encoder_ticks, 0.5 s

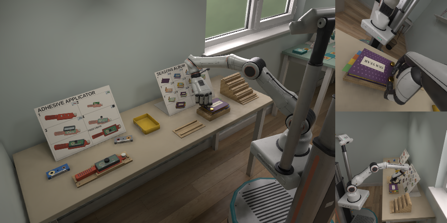R joints -30 47 57 -38 140 153, 528 318 57, 0 0 -100, -100 -7 0, 13, tips 24 42 155, 25 91 156, 9 62 105, -14 57 94, -31 56 84. Torso joints 378. Base. Camera -726 951 924, 80 -24 -54, -32 -95 -4
1704,2580,2702,1614,3646,3785,13,24,42,155,25,91,156,9,62,105,-14,57,94,-31,56,84,378,0,0,2048

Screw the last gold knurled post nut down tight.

1597,2562,2734,1298,3680,3285,7,24,47,154,25,86,156,9,62,105,-14,57,94,-30,56,85,378,0,0,2048
